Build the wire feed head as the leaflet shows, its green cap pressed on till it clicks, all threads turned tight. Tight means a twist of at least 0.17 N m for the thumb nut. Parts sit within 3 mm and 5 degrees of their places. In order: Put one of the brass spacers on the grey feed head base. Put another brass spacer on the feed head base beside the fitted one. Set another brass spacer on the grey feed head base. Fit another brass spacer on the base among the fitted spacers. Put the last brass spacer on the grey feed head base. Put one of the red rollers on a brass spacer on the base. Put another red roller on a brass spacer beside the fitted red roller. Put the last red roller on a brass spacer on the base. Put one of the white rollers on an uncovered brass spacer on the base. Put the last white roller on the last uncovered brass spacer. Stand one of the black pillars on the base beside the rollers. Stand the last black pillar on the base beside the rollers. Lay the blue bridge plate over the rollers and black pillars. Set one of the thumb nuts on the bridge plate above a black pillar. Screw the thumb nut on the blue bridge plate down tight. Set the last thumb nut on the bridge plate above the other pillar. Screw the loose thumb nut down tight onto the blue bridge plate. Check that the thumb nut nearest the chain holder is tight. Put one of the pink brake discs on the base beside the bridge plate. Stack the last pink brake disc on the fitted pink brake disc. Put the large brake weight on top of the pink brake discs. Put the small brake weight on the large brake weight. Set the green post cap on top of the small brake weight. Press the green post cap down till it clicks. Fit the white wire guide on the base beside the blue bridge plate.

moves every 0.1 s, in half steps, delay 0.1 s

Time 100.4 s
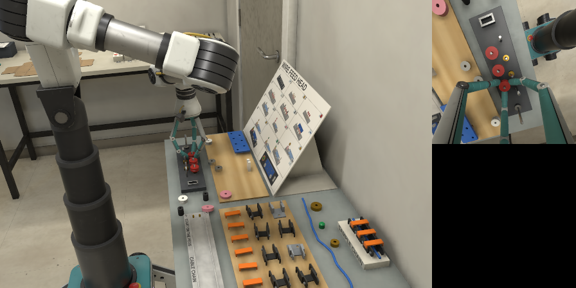C529 R474668540501600500425500566021t500484698i515510699m485510699e495567456

Ri501500500m499500500
R498498501t500499500i501501500m499501500
R498496501t500498500i501501499m499502500
R497490503500498500500t500497500i502501500m498502500
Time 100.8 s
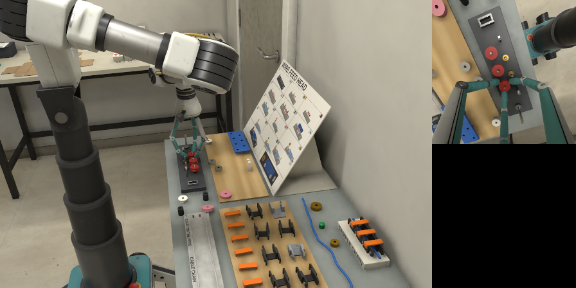C529 R474668539500600500426500567026t500482699i518511700m483511699e495567455

R499474507500494500500t500494500i504502500m496502500
R502458516500488500500m496501500
R516452543500478500500t500496501e515458537
R530458574500472500500m498500500
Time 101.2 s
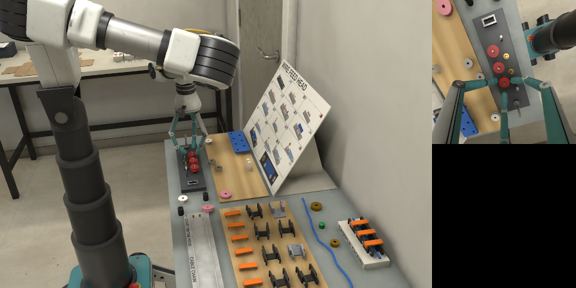C529 R474664541500600500423500564036t500476699i521513700m479513699e496565456

R540474598500466500500
R543488610500464500500
R541508611500464500500
R537526601500466500500
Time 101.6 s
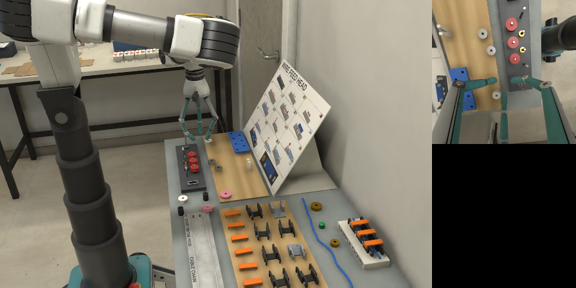C529 R482660558500600500411500546038t500475700i521513700m478513699e497559470

R528540573500472500500
R516542543502480499500
R505532517502488499500
hold
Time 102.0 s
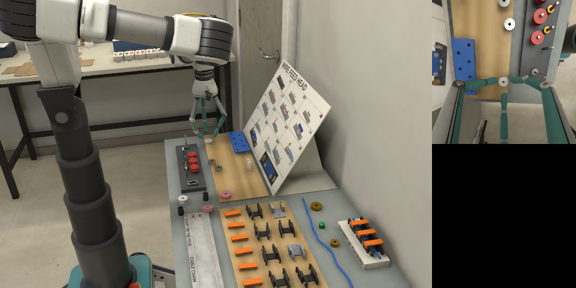C529 R486666570499600500405499532038t500475700i521513700m478513699e494562483

hold
hold
hold
R497506499
R499512498
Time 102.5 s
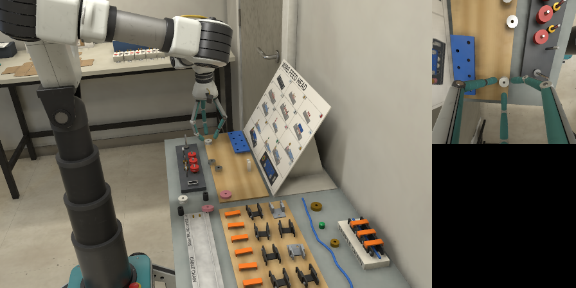C529 R486668570500600500405499530038t500475700i521513700m478513699e494563484

R499520498
R498522501
R496520502
R496514502
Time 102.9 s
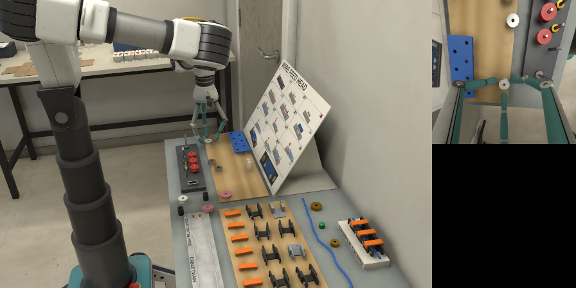C529 R486671570499600500405499530038t500475700i521513700m478513699e493565484

R498508501
hold
hold
hold
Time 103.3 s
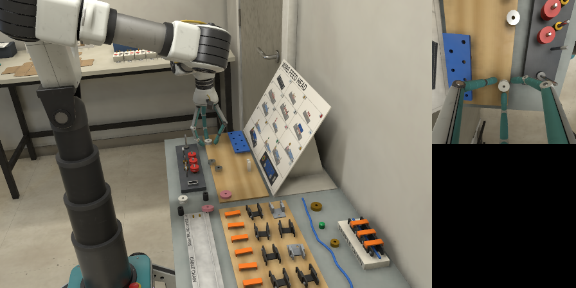C529 R486673570500600500405499530038t500475700i521513700m478513699e493566484

Rt500503500i497498500m502499500
Rt500505500i496497500m504497500
Rt500506500i496497500
Rt500505500i495497500m504498500
Rt500505500i495497500m504498500
